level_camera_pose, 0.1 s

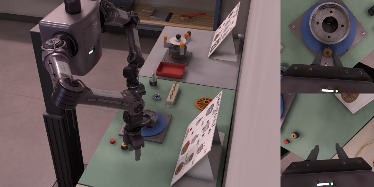R -44 1154 1162, 0 100 0, 45 0 -89, 56. L -33 1239 1584, 16 94 -30, -88 0 -48, 34. Base. Camera 1289, -1 58 81, 100 2 0
R489789541500600500545500411056 L492810646516594470412500452034 B500500500

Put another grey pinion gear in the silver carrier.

L492811646516594470412500453024
